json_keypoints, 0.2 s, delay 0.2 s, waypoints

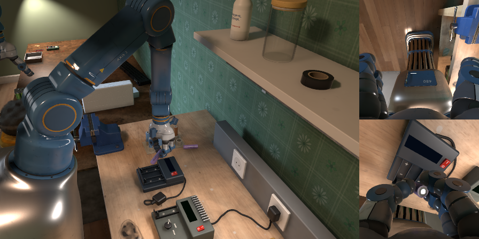R 164 -483 130, -12 5 -99, -88 -46 9, 7, tips 0 -16 115, 15 10 115, -16 16 117. L 448 -7 382, 0 0 -100, 0 -100 0, 115, tips 0 72 116, 15 -71 117, -15 -71 117. Camera -625 -254 787, 79 -30 -54, -35 -94 1
{"right": {"points": [178.8, -489.2, 248.6, 176.1, -477.2, 128.5, 152.3, -489.6, 130.8], "thumb": [0.0, -16.3, 115.3], "index": [15.4, 10.0, 114.7], "middle": [-15.8, 16.4, 117.3]}, "left": {"points": [448.0, -6.8, 501.8, 448.0, -74.2, 381.8, 447.9, 60.4, 381.8], "thumb": [0.0, 72.0, 115.6], "index": [15.2, -70.7, 117.3], "middle": [-15.2, -70.7, 117.3]}}

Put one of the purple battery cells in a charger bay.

{"right": {"points": [141.2, -485.3, 240.5, 137.9, -458.9, 123.0, 121.0, -469.6, 122.8], "thumb": [0.0, -12.3, 113.3], "index": [15.4, 9.8, 114.6], "middle": [-13.4, 10.4, 114.3]}, "left": {"points": [447.3, -6.9, 502.2, 447.4, -74.2, 382.3, 447.4, 60.4, 382.2]}}
